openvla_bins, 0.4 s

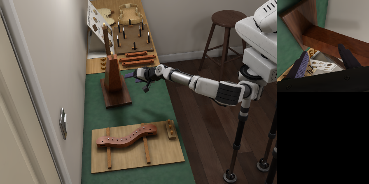R -33 -72 1681, -69 11 71, -71 -27 -65, 68. Camera 1166, -7 -78 -62

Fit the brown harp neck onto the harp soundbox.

124 161 97 88 173 146 157
